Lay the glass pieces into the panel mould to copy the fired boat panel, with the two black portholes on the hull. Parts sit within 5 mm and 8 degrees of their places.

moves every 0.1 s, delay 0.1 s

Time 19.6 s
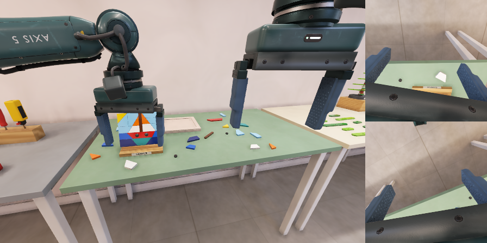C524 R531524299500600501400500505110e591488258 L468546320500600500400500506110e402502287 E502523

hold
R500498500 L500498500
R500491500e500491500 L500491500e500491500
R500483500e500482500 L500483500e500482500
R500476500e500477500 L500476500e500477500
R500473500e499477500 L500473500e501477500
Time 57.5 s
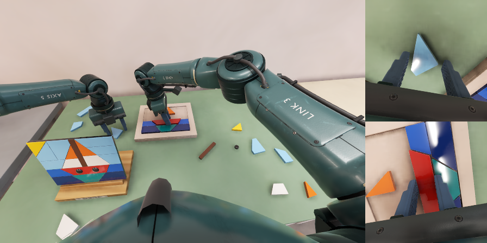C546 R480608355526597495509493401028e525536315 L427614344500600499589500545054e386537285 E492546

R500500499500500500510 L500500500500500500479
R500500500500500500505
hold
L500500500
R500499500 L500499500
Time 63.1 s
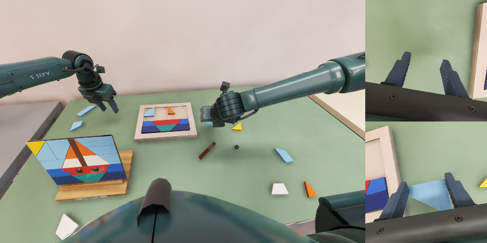C546 R521600353492579561599500513060e592524306 L416600362503599514598500479049e388534287 E492546

R450499521500461500500e486505509 L458503494504486500500
R453500519500463501500e482501510 L457503493504486500500
R459500516500468502500e480500510 L457505493504486500500
R465499513501474502500e483506509 L458506493504486500500
R471500511501478502500e486510508 L460508494503486501500
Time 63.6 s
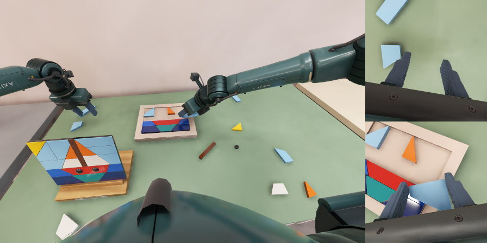C546 R497600363457579543570500571060e583524311 L394603358499598521600500504049e377535276 E492546

R474500509501481502500 L463509494503488501500
R475500509502481501500 L472511496503491501500
R474501508502481501500 L483511497502494500500
R472501508501479502500 L493507499
R470501508501478503500
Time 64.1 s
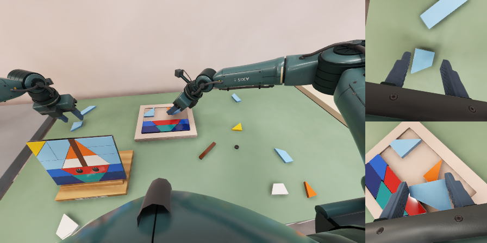C546 R482600368442577526541500591060e575532315 L379608356495597525598500521049e373537270 E492546

R467501507502476504500
R467502507502476504500
R471504506501478504500
R476504504501482504500
R483505502501488504500
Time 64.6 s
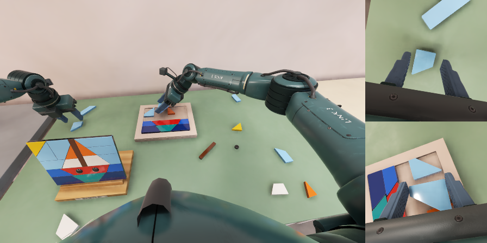C546 R466601372431572501501500600060e559549319 L379608356495597525598500521049e373538270 E492546

R489505502501493503500
R496504501501497501500
hold
hold
R500500501500500500500
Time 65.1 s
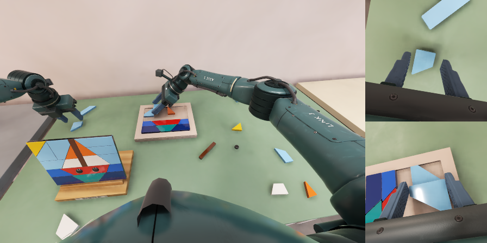C546 R462603372429570495492499600060e550553318 L379608356495597525598500521049e372538270 E492546

hold
hold
R501501500 L500503499
R502502499499500500500 L500507499
R502503499 L499510499
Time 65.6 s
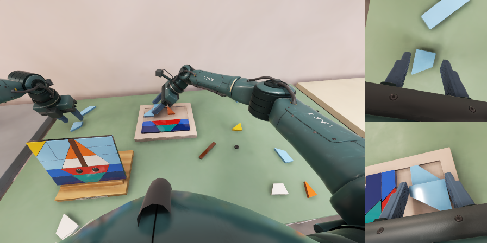C546 R462603372429570495491499600060e549553318 L379608356495597525598500521049e372538270 E492546

R501504500499501500500 L499510500
R500507500 L500510500
R500510500 L500508500
R499508501 L500506500
L500504500
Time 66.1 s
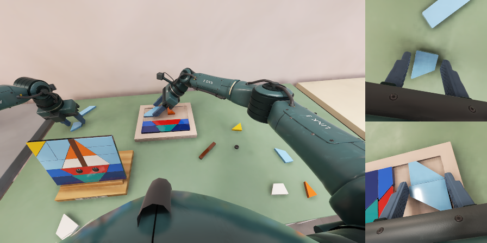C546 R463607372429570494492500600060e549555318 L379613356495597525598500521049e373540270 E492546

hold
R499500500500500500510 L500501500500500500478
R499500500500500500505 L500500500
hold
hold
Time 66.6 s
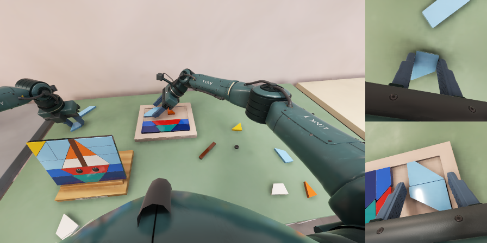C546 R462607372429570494492500600065e548555318 L379614356495597525598500521036e373540270 E492546

R500499500 L500498500
R500492500 L500492500
R502485501501501500474 L502485500500501500500
R514483504501505498500 L514481501500505500500
R529486509500510497500 L529482503500511500500
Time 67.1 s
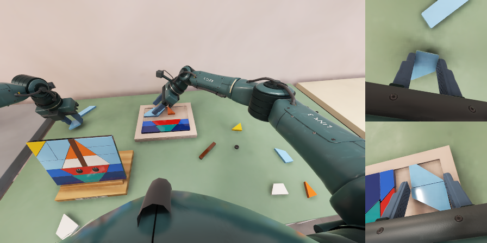C546 R463603372429570496494500600051e549554318 L380610356495597525598500520036e373539270 E492546

R544490514499516496500 L546485504500518500500
R553493518499519495500 L557487505500523500500
R558495519499521495500e545479493 L565489505500527500500
R558497519499522495500 L569492505499529500500e517495521
R559499519498522495500 L572494505499530500500e521494524
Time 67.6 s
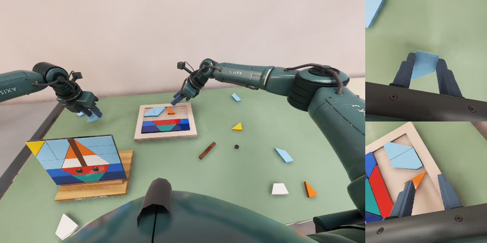C546 R488598381437576517526500597039e570544317 L407602358505597525598500481036e376536274 E492546

R558499519497522495500 L572495506500529500500e525495526
R560502519497522494500 L573498505500529500500
R559501520497522495500 L571497506500529499500
R559502520497522495500 L571498505500529499500
R559503519496522495500 L570500505500529500500
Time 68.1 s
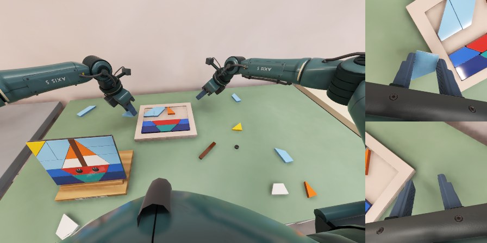C546 R520599391455582535562501579039e585536312 L445601360517597519574500433036e390535289 E492546

R559504519496522496500 L571501505500529500500
R559504520496522496500 L570502506500529499500
R559506520495522496500 L567504505500527499500
R556507519495521497500 L561505505501525500500
R550509516496519497500 L552506503501521500500
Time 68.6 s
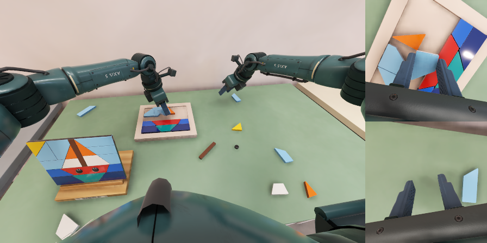C546 R551601401476588542588501548039e589535309 L482602363524597507532499405036e416540302 E492546

R540509513497515498500 L541506503501517500500
R528509509497511499500 L528508502500512500500
R517509506498507499500 L517508501500507500500
R508505503 L507505501
hold
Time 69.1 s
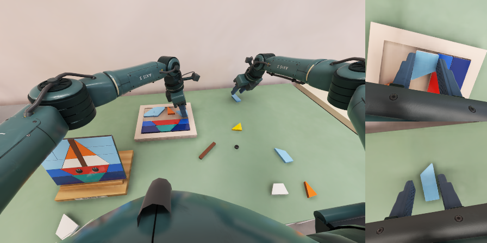C546 R567606406487590541596501528039e586539311 L498606364525597502508499400036e438544304 E492546

L500500500
hold
R500501500
R499503500 L499500501497500499500
R499507501 L499501501495500499500
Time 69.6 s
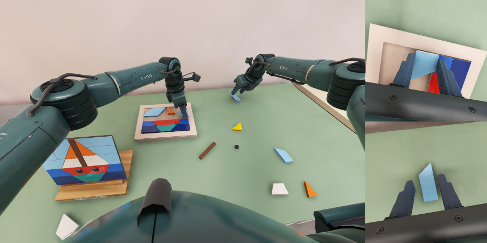C546 R568606406488590541596500528039e586539311 L498606364525597502508499400036e438544304 E492546

R499509501 L499502501495500499500
R500509500 L499503500496500500500
R500508500 L500506500
R500508500 L500509500
R500506500 L501507500
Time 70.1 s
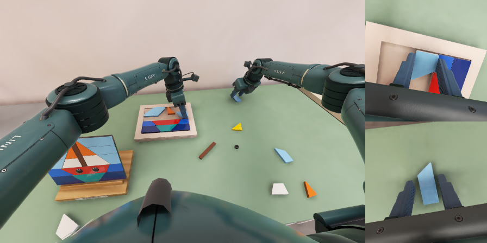C546 R567610406488590541596500528039e585541312 L498607364526596495508492401036e444546304 E492546

R500504500 L501503500
hold
R500501500500500500479 L500501500500500500510
L500500500500500500505
R500500500 L500500500
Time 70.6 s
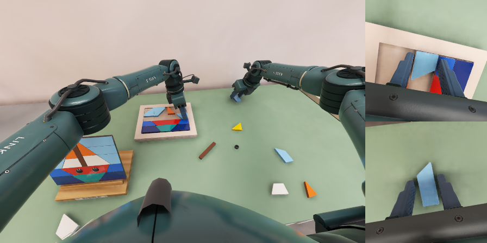C546 R567612406488590541596500528032e584543312 L498609364526596495508492401042e445547304 E492546

hold
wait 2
R500498500 L500499500
R500492500 L500492500
R498485499500499500500 L500485499500499500484
R488480494500494500500 L504482493500496500500
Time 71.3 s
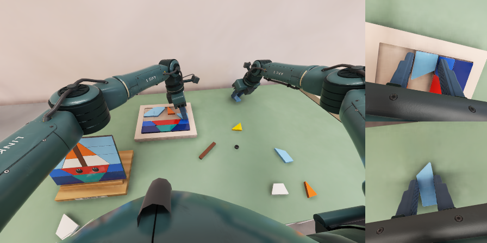C546 R567611406488590541596500528026e585542312 L498608364526596495508492401041e445546304 E492546

R475480489500487500500 L508484485500493500500
R460483482500479500500e506483496 L511487479501490500500
R449486477500474500500e504487497 L513492475501488500500
R444489474500471500500e500494500 L515496472501487500500
R443492474500471500500e496498502 L515498471501486500500e488487499
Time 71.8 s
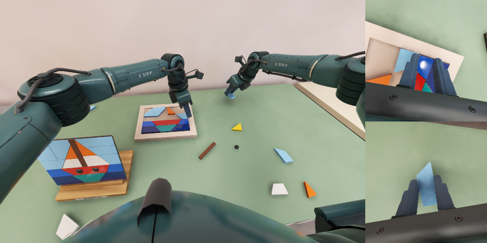C546 R552602399477590536584500554026e588535310 L503601356526596500522494403025e434541304 E492546

R443495474500471501500e491500505 L515499471501486501500e492486499
R443496474500471501500e486500507 L516500471501486501500
R443499474500470500500 L516503470501485501500
R443500474500470500500 L516503471501485500500
R444502474500471500500 L516504471502486500500
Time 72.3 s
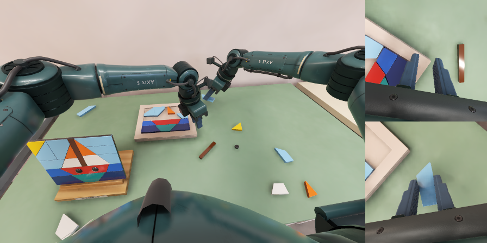C546 R521599386462590520544499590026e582534313 L511600340524597509547497412025e431535304 E492546

R446504475499472500500 L516507471501486501500
R453505479500476500500 L515509472501486501500
R462507483500481501500 L513511475501487501500
R475508488500487501500 L510511481501491501500
R484509493500492500500 L506511488500494501500
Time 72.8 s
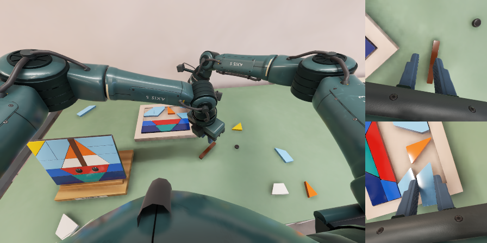C546 R495601374457590500499499600026e568538318 L519604325520597517567499426025e436531304 E492546

R493506497500496500500 L503507495
hold
hold
hold
R501501502497500499500 L499504500
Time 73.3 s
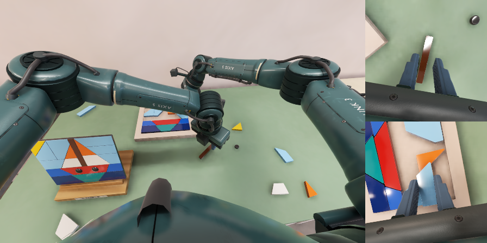C546 R491603372457590497491499600026e564540318 L520607322518597518571500429025e439532304 E492546

R501502503495500499500 L499507500
R500503502495501499500 L499510501
R499502501496501500500 L500510501
R500505500497500500500 L500509500
R500508499 L500508499
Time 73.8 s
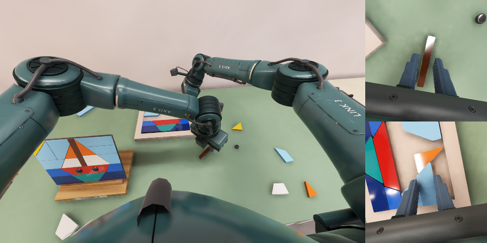C546 R491605373457590490492507599026e560542319 L520611322518597518571500429025e439534304 E492546

R500507499 L500507500
R501503499 L500505500
hold
R500500500500500500510 L500500500500500499482
R500499500500500500505
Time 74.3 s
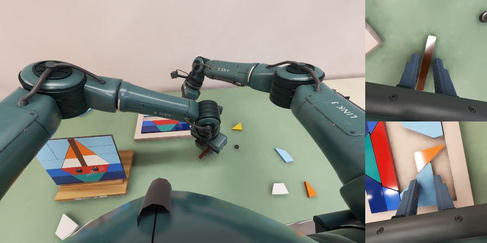C546 R491607372458590490492508599026e559544319 L520614322518597518571500429024e440536304 E492546

hold
hold
R500499500 L500499500
R500493500 L500492500
R502486500500500500512 L500486500
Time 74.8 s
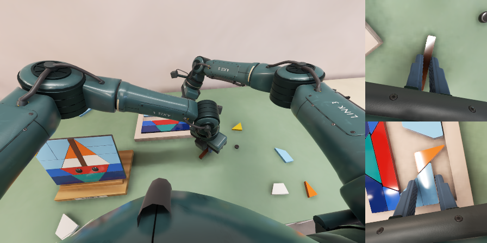C546 R491606372458590489492508599031e559543319 L520613322519597518571499429012e439536304 E492546

R514482498500499502500 L500489500
R528484495500498504500
R543487490500497506500
R550489483500497507500e557495483
R554490476499497507500e560496476
